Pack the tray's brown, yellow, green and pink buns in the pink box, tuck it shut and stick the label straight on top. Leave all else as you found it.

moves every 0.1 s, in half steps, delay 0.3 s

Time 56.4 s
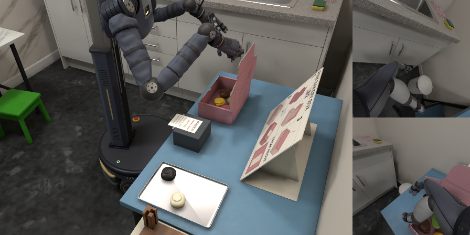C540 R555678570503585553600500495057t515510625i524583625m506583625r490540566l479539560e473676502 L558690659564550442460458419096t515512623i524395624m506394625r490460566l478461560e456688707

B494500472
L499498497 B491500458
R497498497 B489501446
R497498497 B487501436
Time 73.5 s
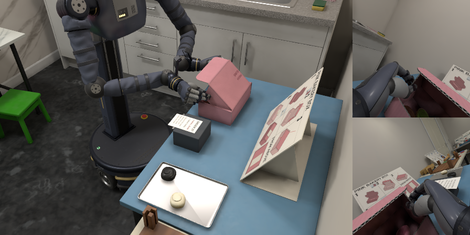C540 R528695514594523476483470406000t517539624i520554625m506550624r490543556l478542551e410692530 L554695561569523431428529437000t518461624i521446626m506450624r490457556l478458551e511689656

Lt500501500i499499500m500498500
Rt489525488i496487495m500494497 Lt499503500i499498500m500496500
L500500496501502498500t499503499i499497499m501495500
Lt498508499i500489500m500490500r500501502l500501501
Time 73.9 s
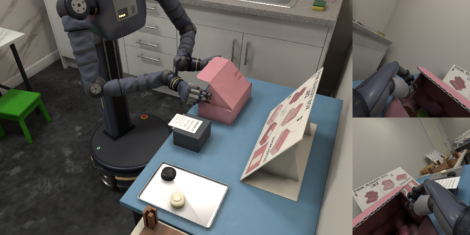C540 R528695514594523476483471406000t519539624i526554626m506549624r490543556l478542551e410692530 L554695561569524431428528437000t519462624i521444626m506450624r490457556l478458551e511689656

Ri496485493m499495497 Lt498508500i502490499m500490501r500503503l500500503
R502504501 Lt498505501i503492499m500492501r500501505l501502504
Lt498502501i503497498m500495501r500501503l501502506
Rt488526487i496489495m499496498 Lm500498500r500499505
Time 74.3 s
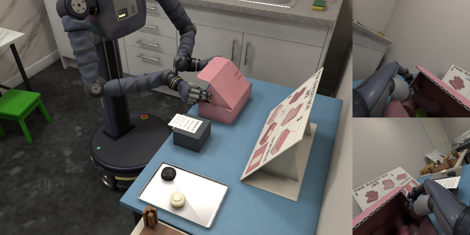C540 R528695515594523476483471406000t519539624i524554626m507549624r490543556l478542551e410692531 L554695560569523431427529438013t518467623i520437626m506442624r490458557l478459551e511689656

Li502502500r500501505l500501504
L502500501i501504501r500501505
Rt489525487i496485494 L501500503i500504501
L503500503
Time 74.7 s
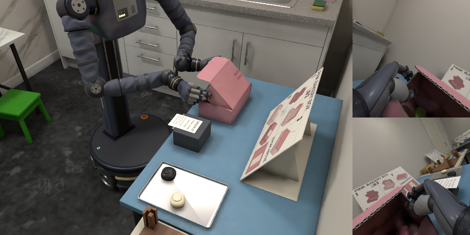C540 R528695515594523476483471406000t519539624i525554625m506549624r490543556l478542551e410692531 L554695560568523431427529438022t515471624i523432624m506436625r490459562l479461558e511689656

L501500503i499503500
L500500504
L494500508i500501500
L488500512
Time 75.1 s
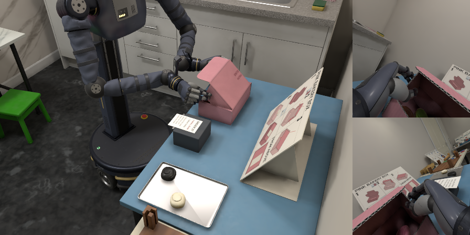C540 R528695515594523476483471406000t518539624i523554626m506549624r490543556l478542551e410692530 L554695561568523431427529438021t515471624i524435626m506436625r490460566l478461559e511689657

L479500519i500499500e499498517
L471500527
L471496536
L479492543
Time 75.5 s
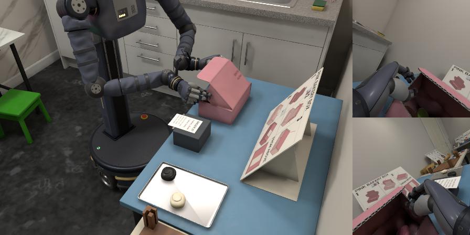C540 R528695515594523476483471406000t518539624i523554626m506549624r490543556l478542551e410692530 L552695563568523431427529438020t515471624i524436626m506436625r490460566l478461559e511689658

L501484542501504503500
L525474533504508506500
L548460515507512510500e546458535
L564448493510516513500e558450523
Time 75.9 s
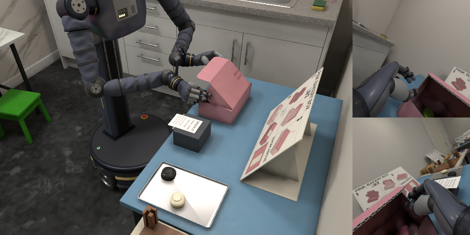C540 R528695515594523476483471406000t518539624i523554626m506549624r490543556l478542551e410692530 L547694571568524430427529438020t515471624i524436626m506436625r490460566l478461559e510688665

L576440476511520514500e560446513
L580436467512522516500e561442505
Ri497484493m500497499 L578434462514524517500e562438499
L574436460514524517500e558436493
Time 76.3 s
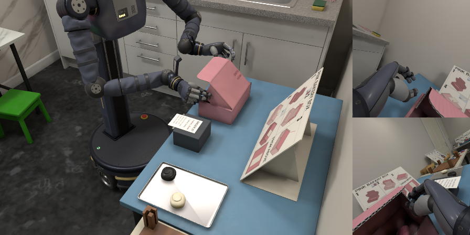C540 R528695515594523476483471406000t518539624i523554626m506549624r490543556l478542551e410692530 L558684573558533426419526448020t515471624i524436626m506436625r490460566l478461559e519680673

L559446460514524519500
L533464460515526520500
L501484457515528520500
L474502456515528520500
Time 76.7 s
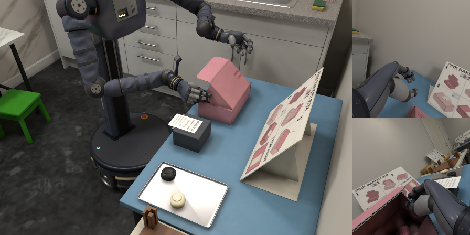C540 R528695515594523476483471406000t518539624i523554626m506550624r490543556l478542551e410692530 L574671564540547421408519466020t515471624i524436626m506436625r490460566l478461559e532667673

L455516454515528520500
L446524454515528520500
L446524454517528521500e514490467
L452522455517528521500e516486463
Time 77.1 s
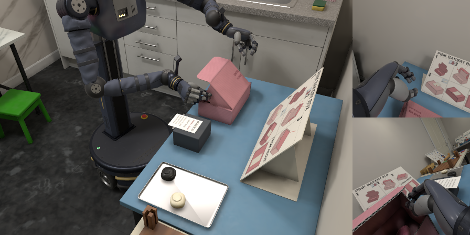C540 R528695515594523476483471406000t518539624i523554626m506550624r490543556l478542551e410692531 L571669555515560421401508487020t515471624i524436626m506436625r490460566l478461559e538660669

L464518458515526522500e515486461
L476514459515528522500
L489510460517528521500
L497506462517528521500
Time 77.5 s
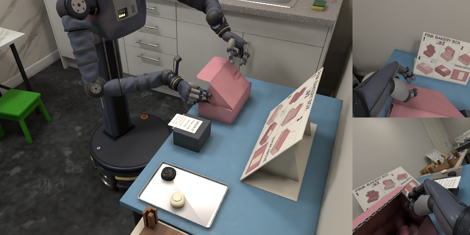C540 R528695515594523476483471406000t518539624i523554626m506550624r490543556l478542551e410692531 L559675545489570429401493508020t515471624i524436626m506436625r490460566l478461559e541658661

L501504463515526520500
L500504465514526519500
L497508472512524516500
L493514482510518513500
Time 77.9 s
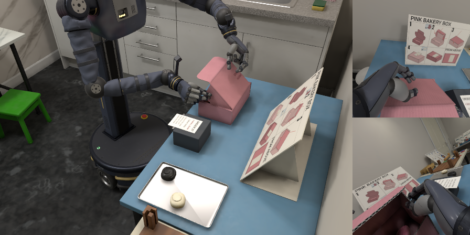C540 R528695515594523476483471406000t518539624i523554626m506550624r490543556l478542551e410692530 L556677537464574443407475526020t515471624i524436626m506436625r490460566l478461559e544654652

L489518491507512510500
L487518501
L489516504
L493512506500500500500
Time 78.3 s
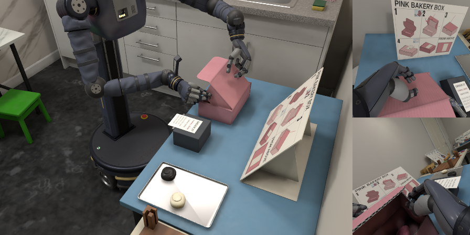C540 R528695515594523476483471406000t518539624i523554626m506550624r490543556l478542551e410692530 L554679532447573456416462538020t515471624i524436626m506436625r490460566l478461559e545652642

L495506502
L498502499
hold
hold
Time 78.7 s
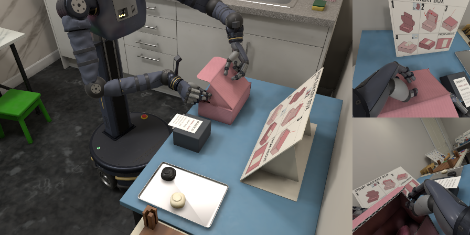C540 R528695515594523476483471406000t518539624i523554626m506550624r490543556l478542551e410692530 L552682533446572458417461539020t515471624i524436626m506436625r490460566l478461559e544653642

L500500500
Rt495512495i499491496m500499499 L500502500t500508500i500492500m500492500
Rt500499500i500499500m500499500 L504504502t500514500i500486500m500486500
Rt500499500i500502500m500502500 L505508502
R502504501t499498500i500503500m500504500 L507512503502498501500
Rt498497500i500504500m500505500 L507514503t499506500
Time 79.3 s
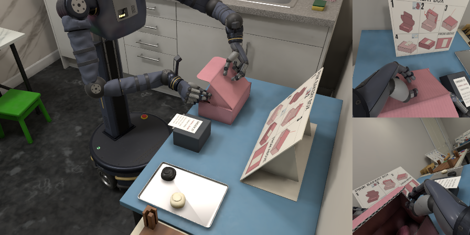C540 R528695515594523476483471406000t518539624i523554626m506549624r490543556l478542551e410692530 L552683533446572457417461539027t515474625i524432626m506432625r490460566l478461559e544653642

R502498501t498492500i500509500m500511501r500499502l500499501 L506512501
R501498503t497491500i500509500m500511501r500500504l501498505 L506510501t497503500
R499498502t498495500i500506500r500499504l500499504 L504508500t496501500
R490500507t498499500r500498507l501498504 L505506498
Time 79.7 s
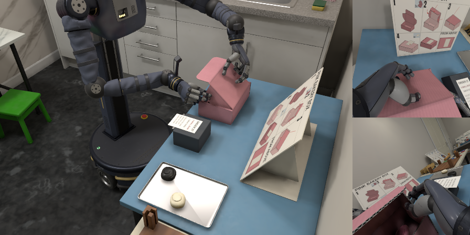C540 R528695515594524477484471406005t518535624i523558626m506554624r490543556l478542551e410692531 L554685533446572457417460538048t517485625i524422626m506422625r490460566l478461559e544654642

R479500513r500498505l501499505 L503504497t496499499
R465500515m500501500r500500503 L503504497t496498499
R454498515r500500502 L504504500
R449496502 L504502500t497498500
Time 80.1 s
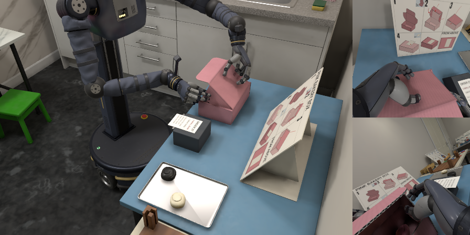C540 R527695516594524477484471406020t516529624i523565626m506563625r490541562l478539555e410693531 L555686533446572458417460538051t516488625i524422626m506422625r490460566l478461559e544654642

R449494482e452494475 L503502499
R453492467497498503500r500499501e452486464
R460492463491496505500e455482463 L501502498t499499500
R467494470485492509500e459478465 L497506501498498495500
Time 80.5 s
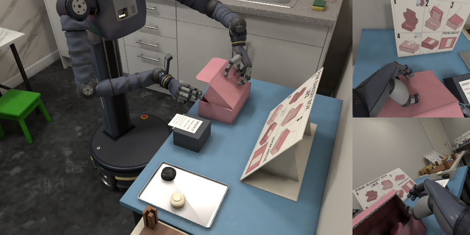C540 R517694518594524477484471406020t516529624i523565626m506564625r490541565l479539559e401694531 L556686533446573458417460538049t514485624i524422626m506422625r490460566l478461559e544654641

R474500484480488515500e463476464 L489514506495500491500
R480502496477486518500e470476465 L480524511493500486500t500499500
R484500502474486519500 L477534514492500483500
R491488511472484518500 L483528508492500488500t499500501
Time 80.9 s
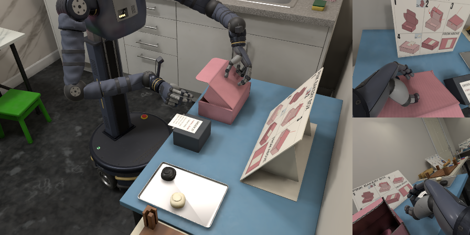C540 R509693511594528479490462408020t516529624i523565626m506564625r490540566l479539559e391690523 L556687533448573456415462538048t514485624i524422626m506422625r490460566l478461559e544655642

R498470530474484519500 L500512500499500497500t499500501
R508452547474486519500 L518498488505498509500
R518436564475486517500e528492486 L531494479511498520500
R523426573477486518500e543494486 L535496474515496526500
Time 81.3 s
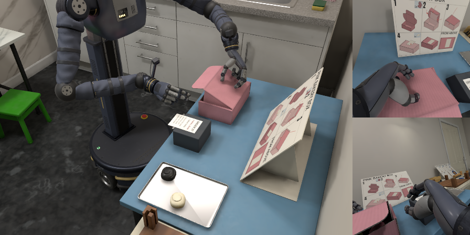C540 R506692513591537483507445417020t515529624i523565626m506564625r490540566l479539559e385685516 L553692535454575453413472540048t515484624i524422626m506422625r490460566l478461559e542658647

R524422574477486518500e554496491 L532504472516492529500
R522430571475486517500e558494493 L530512472517490531500t500500499
R522446564475484517500e558492493 L530514472517490531500
R524466556474484519500e556490492 L526516474514490528500
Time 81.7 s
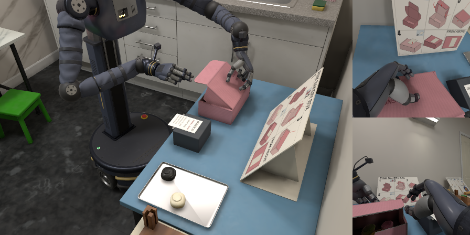C540 R509678527587547484524433430020t515529624i523565626m506564625r490540566l479539559e390683513 L559692530443571458418455534048t514484625i524422626m506422625r490460566l478461559e543655639

R523482547474484519500e550486491 L522520479512492523500
R523494543474484519500e543482491 L516520488509494515500t501500500
R522498540474484519500e543482491 L506518496506496507500
R519500532478488516500e536484492 L502512501
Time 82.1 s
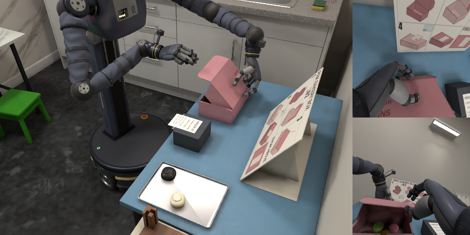C540 R514668541581556484541425448020t515529624i523565626m506564625r490540566l479539559e403682511 L564695525431561461429433522048t514484624i524422626m506422625r490460566l478461559e541651622

R512500523486492511500
R506500511493494506500 L500502500
hold
hold
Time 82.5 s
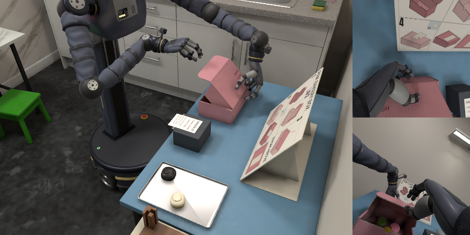C540 R518668548575563481555424466020t515529624i523565626m506564625r490540566l479539559e413678510 L565698524428559462432429518048t515485624i524422626m506422625r490460566l478461559e539649615

hold
hold
R504502500t500504500i501494499m500496500
R507504499 L499498502
R512508497t499504500i500494500m500496500 L498498504
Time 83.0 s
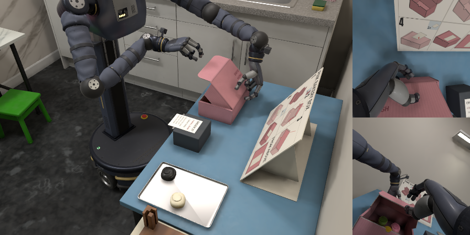C540 R519668549574564481557424468020t515529624i523565626m506564625r490540566l479539559e414677509 L565698523429559462432429518048t515485624i524422626m506422625r490460566l478461559e539649615

R516514494499498497500t499504500i500496500m500495500 L498498504500498500500
R518516493t500504500i500496500 L498498504
R518516495501498498500t500504500m500496500 L498498504499498502500
R519514495t500503499i500498499m500499499 L498498504
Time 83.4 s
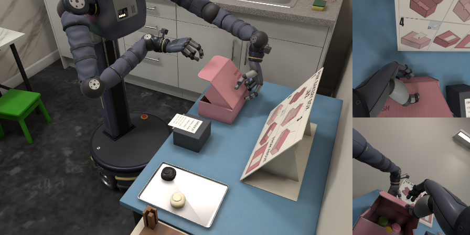C540 R520669549574564481557424468012t515533624i524559625m506561625r490540566l479539559e415677509 L565698524429559462432429518048t515485624i524422626m506422625r490460566l478461559e539649616

R518514495t501510496i499494498m500495497r500500498l500501498 L498500504500498500500
R515514496499498497500t500502500i500499500m500499500r500501500l500501500 L497504503
R512516497496498494500t501507498i499497499m500496499r500500498l500500499 L494506504
R508520497491500485500t501512496i499495498m500495498r500500497l500500498e492512509
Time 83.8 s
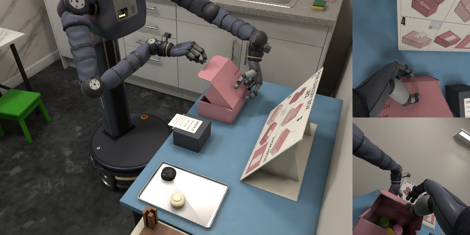C540 R525672547576563482556423469003t515537624i524555625m506556625r490540566l479539559e415678510 L565697525429558461432429518048t515485624i524422626m506422625r490460566l478461559e539650617

R502522501489502475500t501512495r500500497e485520515
R500528500485502469500t499494502i501503501m500503501r500500502l500500502 L500502500t499501500
R500530500483500469500t499492503m500503502r500500502l500500502
R503532499481500468500t499491503r500500502 Lt498501500
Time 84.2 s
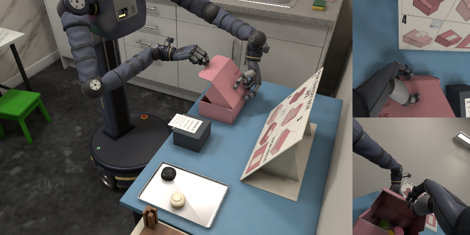C540 R527676547579558481552419472000t515543622i523553624m506553624r490540564l479539558e414679511 L564698525429559460432429517047t516484624i524422626m506422625r490460566l478461559e540651619

R503530497482500466500i500501501r500500501l501500501
R505530498482500466500t500499500e518504514
R508530497483500469500t501502500m500499500r500500501 Lt498501500
R511528496486498472500
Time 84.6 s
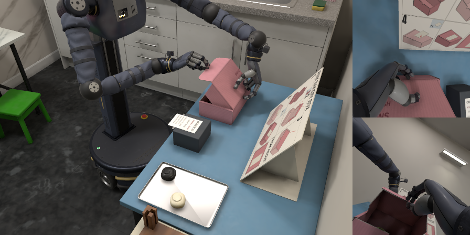C540 R528681546590535474532407483003t515537625i524555625m506557626r490540565l478539559e411684516 L564698525429558460432429517048t516484624i524422626m506421625r490460566l478461559e540651618

R514528493489498480500 Lt498501501
R517526490494500489500t500501499m500498499
R521522487498500495500
R523516488503498503500t500502499m500497499 Lt497501500
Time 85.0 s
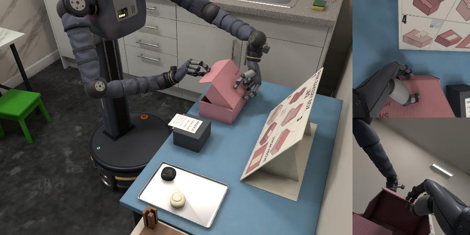C540 R529686546596510472509401495004t515537625i524555626m506557626r490540566l479539559e415685519 L564698525429559460432429517048t516485624i524422626m506421625r490460566l478461559e540651618

R521510487507496510500t500504499m500496499
R515500487514492517500t501505499 L498504499
R509492489518488523500t501506499m500496499 L496506500m500502501
R507488490520484529500t501507498 L496506500
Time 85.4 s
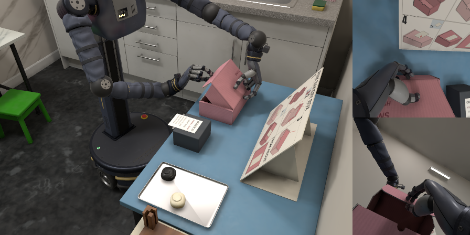C540 R532690544596505473504400498007t515534625i524555626m507558626r490540566l479539559e420685521 L564698525429558460432429517048t516484625i524422626m506421625r490460566l478461559e540651618

R506488492520484529500t500507498m499497499 Lt497501499
R506488492520484529500 L496508500m499502500
R506488492521484527500
R503494493517488521500t500500501m500501501 L495508502498502495500m499502499
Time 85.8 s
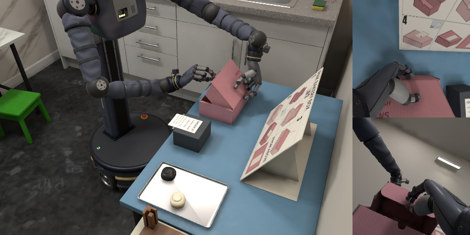C540 R534690543596523483521403487003t515537625i524555626m507555625r490540566l479539559e416682516 L565698525429558460432429517049t516485625i524422626m507421626r490460566l478461559e540651618

R502498496511490514500t500498501m500503502 L493508501497502488500t497499500
R501500498505494504500t500497501m501504503e499488487 L492508503496502485500t496498500m499502499
R499502497499498497500m501506504 L492508503495502487500t496497500
Rm501507504 L493510501497502492500
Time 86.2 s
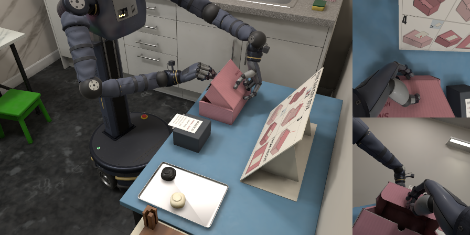C540 R535689542591542498540411477000t515541624i524555626m506551623r490540566l479539559e412679510 L564699525430559460431430518050t516487624i524422626m506421626r490460566l478461559e540652619

Rm501508504 Lt495497500
R503498497m501509504 Lt495496500m500501500
hold
Rm500510504
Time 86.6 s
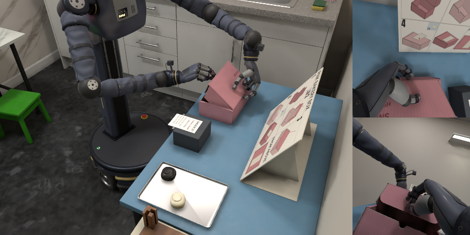C540 R534690543590543501542412477000t515538625i524555626m506551624r490540566l479539559e412677509 L564699525435563458425437521050t516487624i524422626m506422625r490460566l478461559e540654624

R506502496499502497500m500510504 L496510500500502496500t494496500
R505508498m500510504 L495510498498502490500t494495499
R503518499498502495500m500510504 L495512498496504485500m501501500
R503524499496504494500 L495514498495506482500t494495499m501500500
R503520499m501509504 L496514500496504483500t494494499m500499500
